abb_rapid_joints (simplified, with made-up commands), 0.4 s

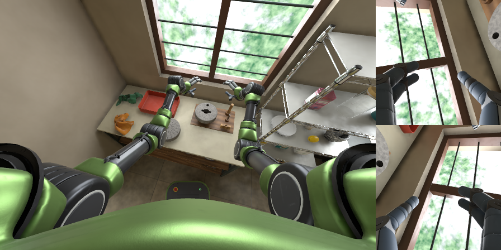R joints 15 26 80 18 -81 -51, 767 -278 385, 80 49 -35, 22 30 93, 66, tips 0 -42 145, 12 41 146, -12 41 146. L joints -15 38 61 13 -70 -40, 798 -65 385, 62 -71 -34, -12 34 -93, 65, tips 0 42 145, 12 -41 146, -12 -41 146. Torso joints 810. Base. Camera 102 -1 1038, 49 0 -87, 0 -100 0
T_ROB_R: MoveAbsJ [15.4,26.3,79.7,17.7,-81.0,-50.5], v10, fine, tool0;
T_ROB_R: g_MoveTo 66.0;
T_ROB_R: Set_thumb [0.0,-42.3,145.5];
T_ROB_R: Set_index [11.5,40.8,146.4];
T_ROB_R: Set_middle [-11.5,40.8,146.4];
T_ROB_L: MoveAbsJ [-14.5,37.6,60.5,12.9,-69.8,-40.2], v10, fine, tool0;
T_ROB_L: g_MoveTo 65.2;
T_ROB_L: Set_thumb [0.0,41.7,145.3];
T_ROB_L: Set_index [11.5,-40.6,146.5];
T_ROB_L: Set_middle [-11.5,-40.6,146.5];
Set_torso [810.0];
Set_base [0.0,0.0,0.0];

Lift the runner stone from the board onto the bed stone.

T_ROB_R: MoveAbsJ [15.4,26.1,78.4,17.8,-79.6,-51.0], v150, fine, tool0;
T_ROB_R: Set_thumb [0.0,-42.4,145.1];
T_ROB_R: Set_index [11.5,40.5,146.6];
T_ROB_R: Set_middle [-11.5,40.5,146.6];
T_ROB_L: MoveAbsJ [-14.5,37.6,59.0,13.0,-68.3,-40.6], v150, fine, tool0;
T_ROB_L: g_MoveTo 65.5;
T_ROB_L: Set_thumb [0.0,41.7,145.2];
T_ROB_L: Set_index [11.5,-40.9,146.5];
T_ROB_L: Set_middle [-11.5,-40.9,146.5];
Set_torso [771.2];
